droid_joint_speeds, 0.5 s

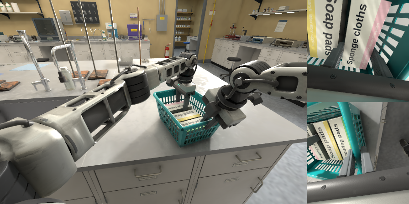R joints 111 0 -111 75 -68 55 -79, 497 115 1041, 20 32 -93, -49 -79 -38, 14. L joints 89 17 -79 27 -100 94 -23, 626 267 998, 0 0 -100, 54 84 0, 57. Torso joints 436. Camera 112 54 1333, 69 51 -51, 60 -80 0

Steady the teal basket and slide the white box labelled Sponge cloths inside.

[0.00, 0.00, 0.00, 0.00, 0.00, 0.00, 0.00, 0.89, -0.03, 0.02, 0.00, 0.07, 0.00, -0.02, 0.05, 0.50, 0.000]
